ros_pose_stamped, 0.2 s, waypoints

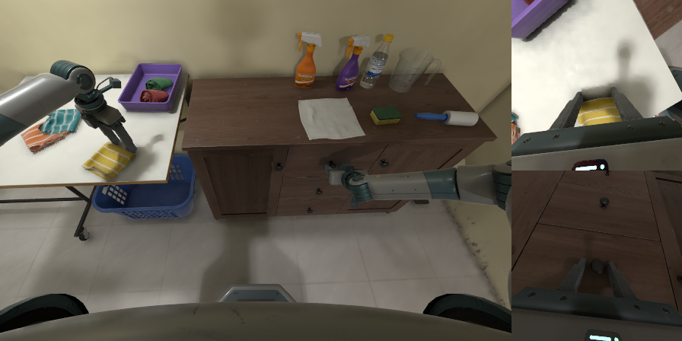R 670 -326 660, 76 3 -64, -4 100 0, 54. L 636 459 843, 0 0 -100, -45 -89 0, 70. Base. Head 0 56. Camera 127 1 1443, 56 0 -83, 0 -100 0
right_pose: {position: {x: 0.6704, y: -0.3258, z: 0.6604}, orientation: {x: -0.015, y: 0.907, z: 0.009, w: 0.422}}
right_gripper: {position: 0.0539}
left_pose: {position: {x: 0.6362, y: 0.4589, z: 0.8432}, orientation: {x: -0.973, y: 0.232, z: -0.001, w: 0.001}}
left_gripper: {position: 0.0695}
base: {forward: 0.0000, left: 0.0000, turn_left: 0.000}
head: {pan: 0.000, tilt: 0.977}

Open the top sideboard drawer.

right_pose: {position: {x: 0.6752, y: -0.3255, z: 0.6564}, orientation: {x: -0.015, y: 0.906, z: 0.009, w: 0.422}}
right_gripper: {position: 0.0569}
left_pose: {position: {x: 0.6297, y: 0.4626, z: 0.8430}, orientation: {x: -0.973, y: 0.232, z: 0.000, w: 0.000}}
base: {forward: 0.0000, left: 0.0001, turn_left: 0.000}
head: {pan: 0.003, tilt: 0.975}
